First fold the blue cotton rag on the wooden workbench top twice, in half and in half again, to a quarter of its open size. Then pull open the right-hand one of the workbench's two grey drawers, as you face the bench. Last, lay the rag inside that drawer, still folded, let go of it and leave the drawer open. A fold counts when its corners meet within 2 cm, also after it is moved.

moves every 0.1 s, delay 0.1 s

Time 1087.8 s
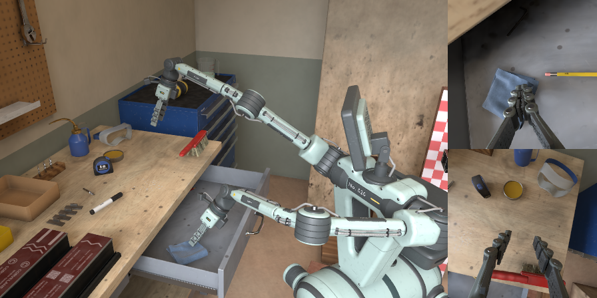C526 R430652620467594509526499597050e520620573 L471727521447585505543522588000e554659452

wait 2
L500501501
L499501501
L499501503
L499501504
L499501504
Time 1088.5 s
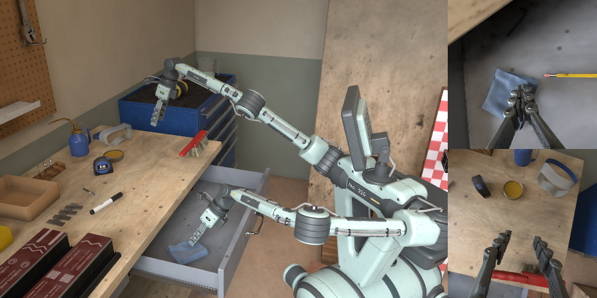C526 R430652620467594509526499597050e520620573 L471727522447585504543522588000e554659453

L498501503
L498501503
L499501503
hold
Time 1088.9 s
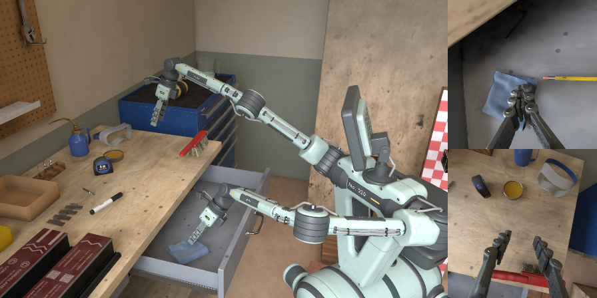C526 R430652620467594509526499597050e520620573 L470727523447585504543522588000e554659454

hold
hold
L499496500
L499491500500500500530
L500488501
